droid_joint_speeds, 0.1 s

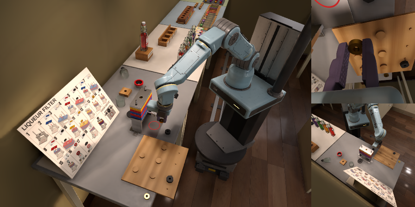R joints -14 47 -8 76 -12 66 -52, 666 105 977, 0 -1 -100, -64 77 -1, 20. Torso joints 559. Base. Camera 1024 636 1689, -37 -62 -69, -87 50 1

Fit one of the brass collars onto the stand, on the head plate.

[0.24, -0.24, -0.01, -0.09, -0.17, 0.40, -0.36, 0.78, 0.000, 0.000, 0.000, 0.00]
